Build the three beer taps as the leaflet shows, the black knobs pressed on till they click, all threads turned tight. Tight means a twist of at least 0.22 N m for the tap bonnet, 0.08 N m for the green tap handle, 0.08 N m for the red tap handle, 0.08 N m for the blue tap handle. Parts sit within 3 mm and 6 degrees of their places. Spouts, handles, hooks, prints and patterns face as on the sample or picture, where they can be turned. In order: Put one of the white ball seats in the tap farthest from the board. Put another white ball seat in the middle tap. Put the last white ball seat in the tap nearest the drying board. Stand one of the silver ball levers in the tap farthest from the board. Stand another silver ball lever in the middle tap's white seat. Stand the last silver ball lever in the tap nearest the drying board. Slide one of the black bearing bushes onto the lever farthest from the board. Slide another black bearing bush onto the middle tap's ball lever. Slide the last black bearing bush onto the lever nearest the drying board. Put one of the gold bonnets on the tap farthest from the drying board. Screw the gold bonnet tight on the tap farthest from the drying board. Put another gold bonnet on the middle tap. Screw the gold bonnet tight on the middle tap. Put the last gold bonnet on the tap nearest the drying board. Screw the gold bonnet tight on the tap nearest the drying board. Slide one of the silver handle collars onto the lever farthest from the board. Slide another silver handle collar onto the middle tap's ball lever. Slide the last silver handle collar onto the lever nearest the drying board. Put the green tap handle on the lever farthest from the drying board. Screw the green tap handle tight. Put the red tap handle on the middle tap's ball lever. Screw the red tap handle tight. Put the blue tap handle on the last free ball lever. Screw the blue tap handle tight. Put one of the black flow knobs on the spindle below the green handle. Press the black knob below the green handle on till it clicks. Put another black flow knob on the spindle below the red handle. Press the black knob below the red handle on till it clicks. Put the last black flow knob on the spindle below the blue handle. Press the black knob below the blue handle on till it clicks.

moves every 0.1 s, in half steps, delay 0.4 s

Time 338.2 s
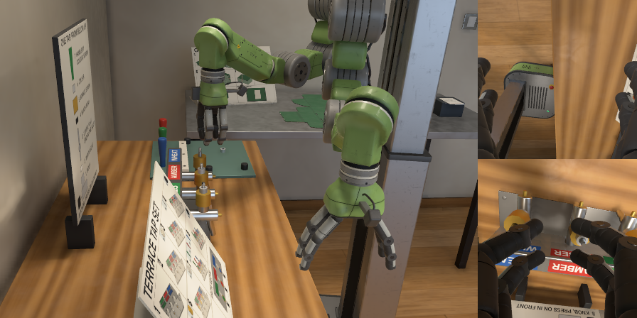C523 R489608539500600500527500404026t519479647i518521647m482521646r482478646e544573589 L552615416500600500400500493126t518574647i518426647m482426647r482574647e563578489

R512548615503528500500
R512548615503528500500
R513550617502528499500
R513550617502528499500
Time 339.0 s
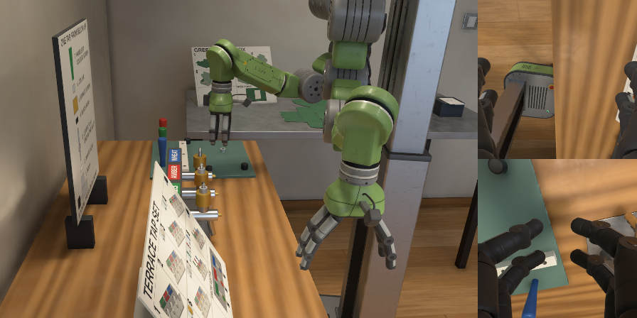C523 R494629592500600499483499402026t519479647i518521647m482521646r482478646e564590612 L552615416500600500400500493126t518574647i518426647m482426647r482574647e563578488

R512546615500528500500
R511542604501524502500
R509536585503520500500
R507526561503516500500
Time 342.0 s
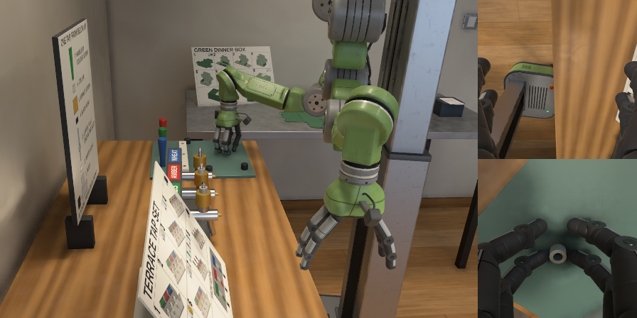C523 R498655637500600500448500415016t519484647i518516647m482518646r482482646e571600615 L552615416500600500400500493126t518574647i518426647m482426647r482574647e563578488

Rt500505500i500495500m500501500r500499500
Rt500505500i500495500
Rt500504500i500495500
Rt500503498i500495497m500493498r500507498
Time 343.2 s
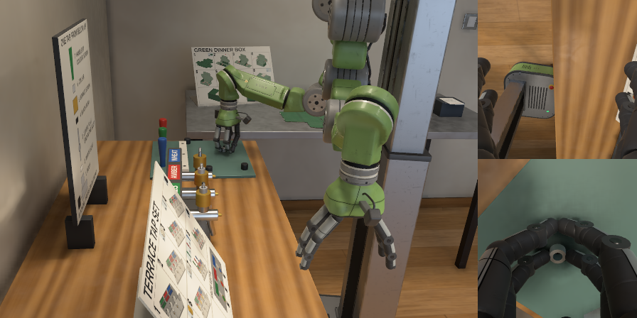C523 R498652637500600500448500415000t519494647i518507647m482515646r482485646e571599615 L552615416500600500400500493126t518574647i518426647m482426647r482574647e563578488

hold
Rt500504498
Ri500494497
R501498502
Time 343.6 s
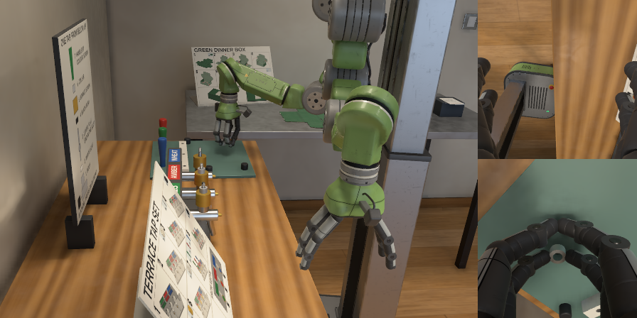C523 R498648637500600500448500415000t519495647i518507647m482515647r482485647e571598615 L552615416500600500400500493126t518574647i518426647m482426647r482574647e563578488

R501490494t500504498
R498482481
R494470454t500503498
R490462426i500495498
R486454404498498501500
R483450388
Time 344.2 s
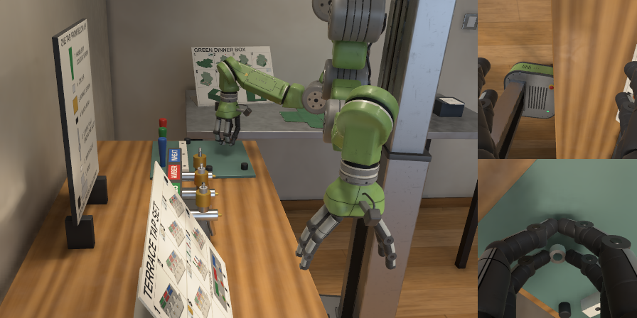C523 R498646636500600500448500415000t519495647i518507647m482515647r482485647e570598615 L552615416500600500400500493126t518574647i518426647m482426647r482574647e563578488

R484450383499498498500
R481452382499496498500
R481452382
R483452381t500503498
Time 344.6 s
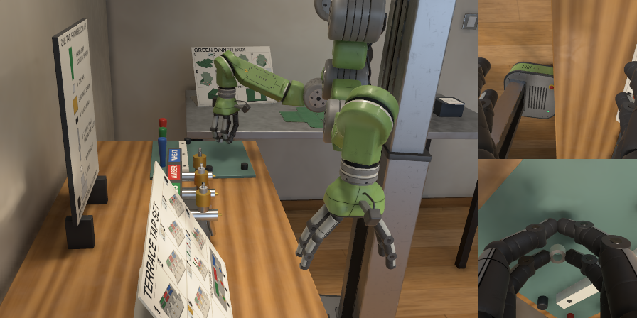C523 R495636615499600501448500414000t519494646i518507647m482515647r482485647e569595614 L552615416500600500400500493126t518574647i518426647m482426647r482574647e563578488

R483450381497498500500
R483452381i500496498
R483452381498498501500
R484452383t500503499
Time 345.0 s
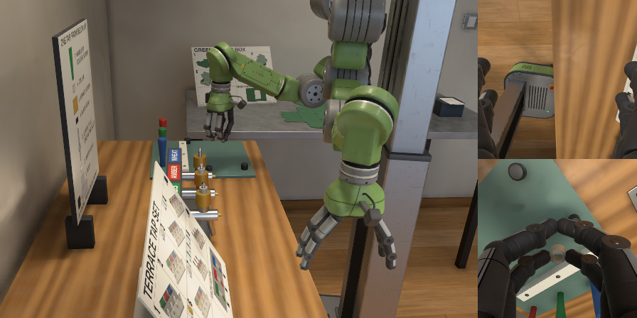C523 R491627592500600501450501414000t519494646i518507647m482515647r482485647e559590610 L552615416500600500400500493126t518574647i518426647m482426647r482574647e563578488

R484456393497498500500
R487462409
R490472436497498502500
R496482462
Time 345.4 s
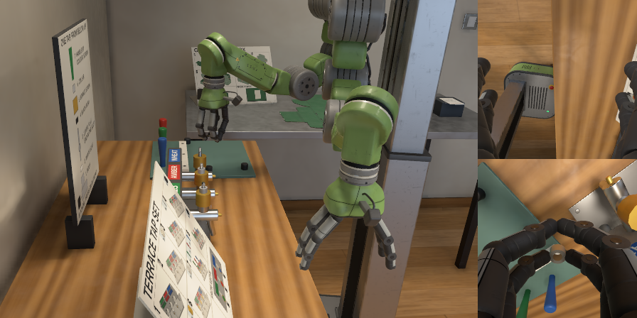C523 R487617565500600501451501413000t519494646i518507646m482515647r482485647e548580599 L552615416500600500400500493126t518574647i518426647m482426647r482574647e563578488

R500490484
hold
Re509458505
Rt500502498e509458505
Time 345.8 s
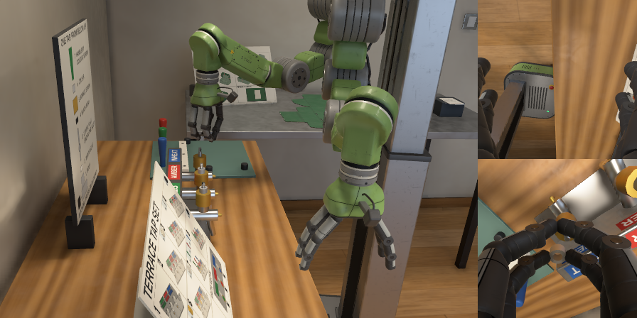C523 R484610547500600501452500412000t519494646i518507646m482515647r482485647e541575590 L552615416500600500400500493126t518574647i518426647m482426647r482574647e563578489

hold
hold
R501510502t500503499
R502522503e500512500
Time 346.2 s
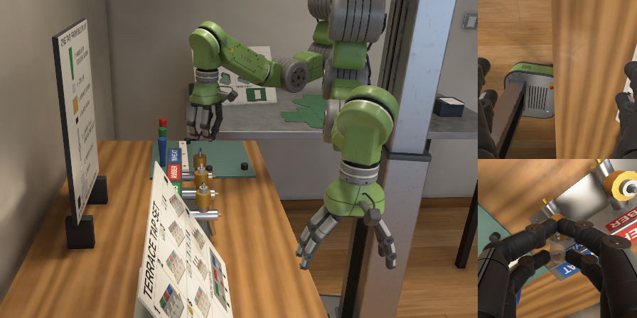C523 R484609546499600500452500412000t519494646i518506646m482515647r482485647e541575590 L552615416500600500400500493126t518574647i518426647m482426647r482574647e563578488

R501528504e502510503
R501528504e502510503
R502524503e504508505
R504518502500500500500i500497499
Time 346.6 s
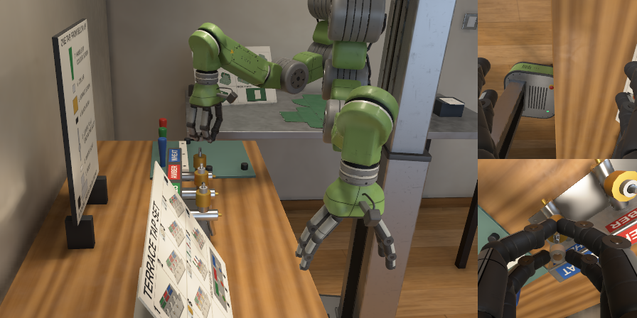C523 R484612546500600500452500412000t519493646i518506646m482515647r482485647e541576590 L552615416500600500400500493126t518574647i518426647m482426647r482574647e563578488

R503516500
R501516502
R501518502t500502499
R501516502
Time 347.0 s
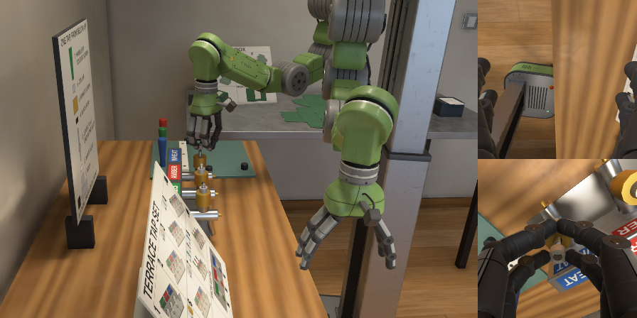C523 R484618546500600500452500412000t519494646i518506646m482515647r482485647e542578591 L552615416500600500400500493126t518574647i518426647m482426647r482574647e563578488

R502508503
hold
hold
hold
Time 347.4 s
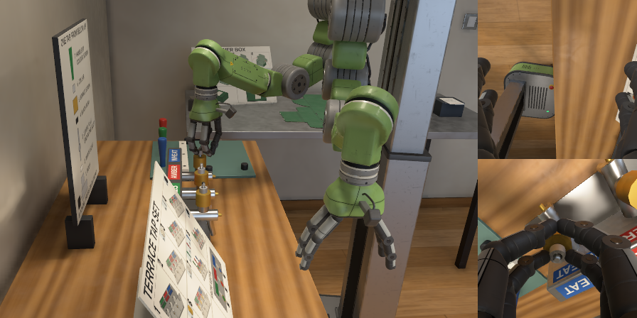C523 R483621546500600500452500412000t519493646i518506646m482515647r482485647e543581591 L552615416500600500400500493126t518574647i518426647m482426647r482574647e563578488

hold
hold
hold
hold
Ri500498498
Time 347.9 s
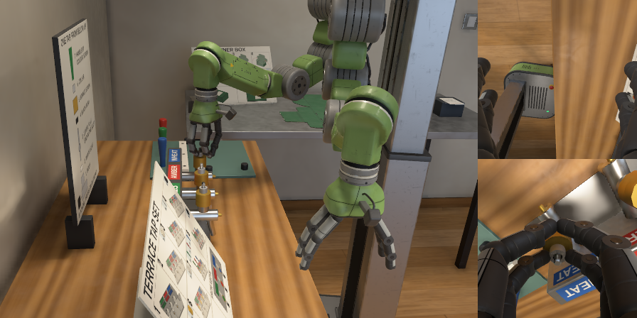C523 R484621546500600500452500412000t519493646i518506646m482515647r482485647e543581591 L552615416500600500400500493126t518574647i518426647m482426647r482574647e563578488

Rt500496500i500504500m500498499r500502499
Rt500487501i500513501m500504500r500497500
Rt500482501i500518501m500506500r500494500
Rt500486501i500514501m500506500r500494500
Rt500494500
Ri500502500r500498500
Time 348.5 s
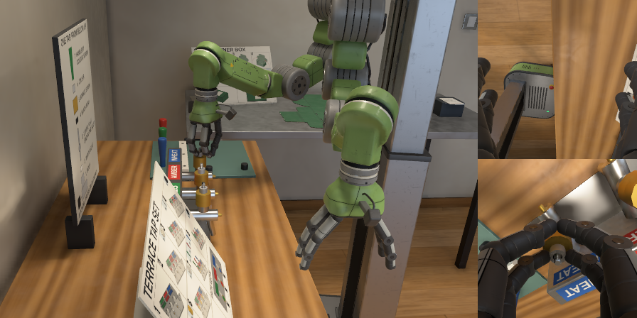C523 R484621547500600500452500412004t519489646i518510646m482516647r482484647e543581591 L552615416500600500400500493126t518574647i518426647m482426647r482574647e563578488

Rt500501500
R504494502i500499500
R504482502t500501500
R501466502
R501440502t500501500
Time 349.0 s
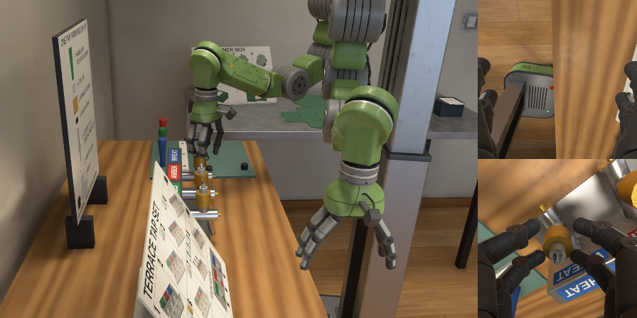C523 R484621547500600500452500412031t519476647i518523647m482522647r482478647e543581591 L552615416500600500400500493126t518574647i518426647m482426647r482574647e563578488

R499424508500494500500i500499500
R491434525500482500500t500501500
R481458543500466500500
R468488566500446500500
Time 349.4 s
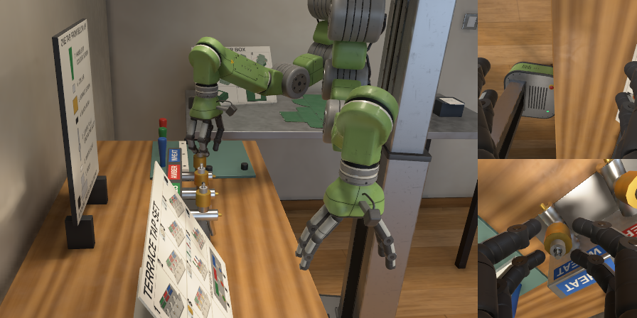C523 R484614546500600500452500412029t519477647i518523647m482522647r482478647e542576590 L552615416500600500400500493126t518574647i518426647m482426647r482574647e563578488

R459512586500430500500
R451526600500418500500
R449532607502412499500
R447532608500410500500e484486535 Le499502498
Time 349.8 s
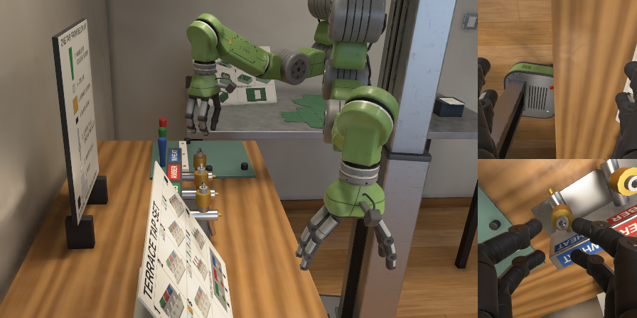C523 R479604555499600500476500403027t519478647i518522647m482522647r482478647e541568594 L552615416500600500400500493126t518574647i518426647m482426647r482574647e563578488

R446532606501410502500e480490533
R445530607501410502500
R446532609501408502500
R446530609500408503500
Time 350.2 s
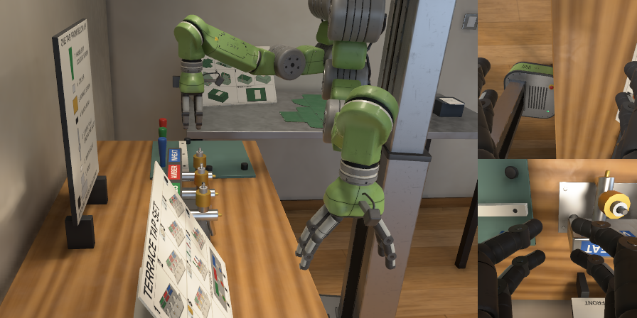C523 R469610575501600499532499405027t519478647i518522647m482522647r482478647e538566602 L552615417500600500400500493126t518574647i518426647m482426647r482574647e563578488

R447532608500410503500
R449530607500412503500
R451530600501416502500e454496536
R459526583502430503500e458502531
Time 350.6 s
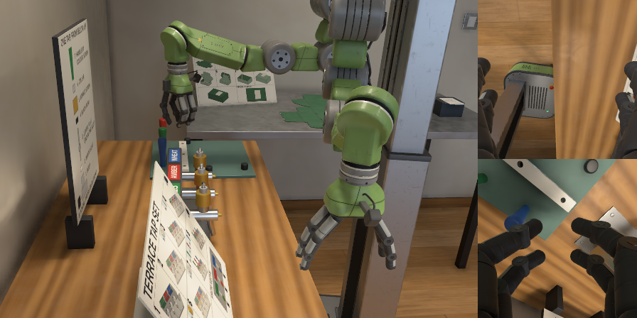C523 R457617599501600500585499448027t519478647i518522647m482522647r482478647e531564610 L552615416500600500400500493126t518574647i518426647m482426647r482574647e563578488

R470526562502448503500e470504524
R483524534500470503500
R496522514501488502500
R500512503
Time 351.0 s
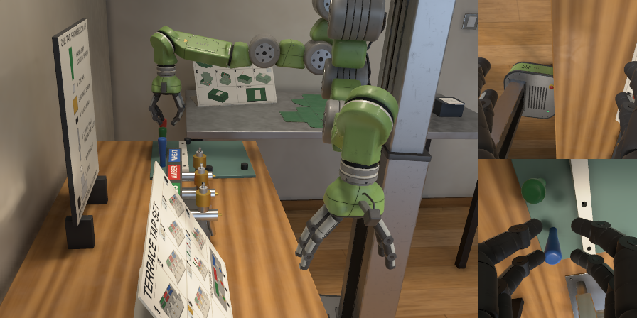C523 R446625621501600499600499509027t519478647i518522647m482522647r482478647e521563618 L552615416500600500400500493126t518574647i518426647m482426647r482574647e563578488

hold
hold
hold
R501512502
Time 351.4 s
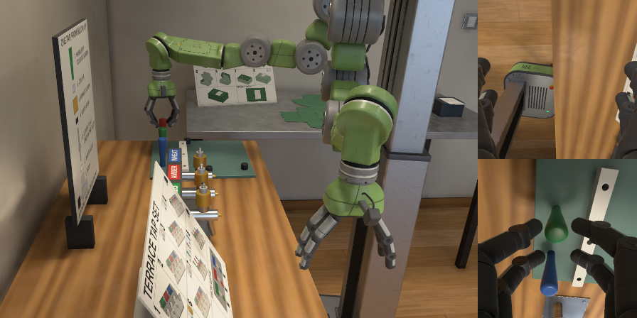C523 R442630627501600500596499528027t519478647i518522647m482522647r482478647e519564620 L552615417500600500400500493126t518574647i518426647m482426647r482574647e563578488

R501524502498500501500
R501528502
R503526500
R503516500
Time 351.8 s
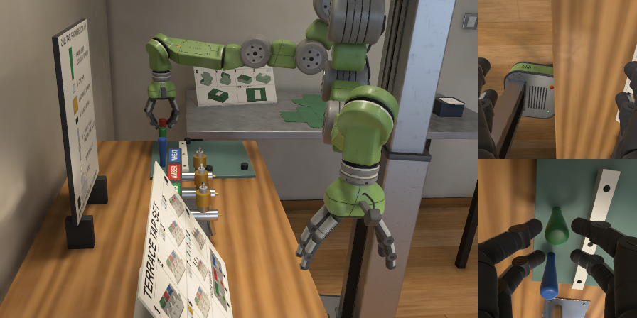C523 R442631627501600500596499528027t519478647i518522647m482522647r482478647e519565619 L552615416500600500400500493126t518574647i518426647m482426647r482574647e563578488

hold
hold
Rt500503500i500496500m500497500r500503500
Rt500505500i500494500m500495500r500505500
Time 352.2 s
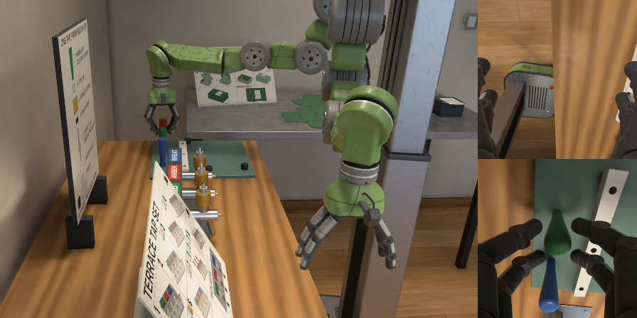C523 R442636627500600500596500528027t519478647i518522647m482522647r482478647e519567620 L552615416500600500400500493126t518574647i518426647m482426647r482574647e563578488

Rt500505500m500495500r500505500
Rt500505500i500494500m500495500r500505500
Rt500505500i500494500m500495500r500505500
Rt500505500i500494500m500495500r500505500
Rt500505500i500494500m500495500r500505500
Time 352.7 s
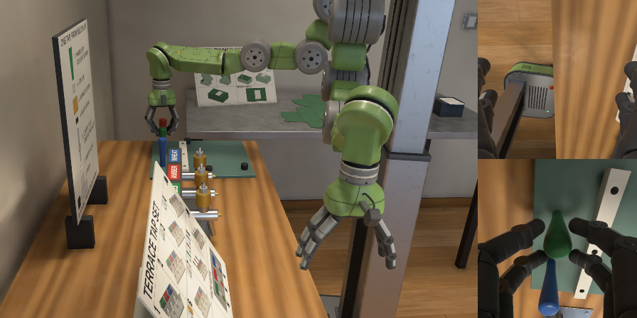C523 R442636627500600500596500528017t519483647i518517647m482517647r482483647e519567620 L552615416500600500400500493126t518574647i518426647m482426647r482574647e563578488

Rt500505500i500494500m500495500r500505500
Rt500505500i500493499m500495500r500505500
Rt500506500i500499499m500499500r500501500
Rt500502499i500496498m500497499r500503499
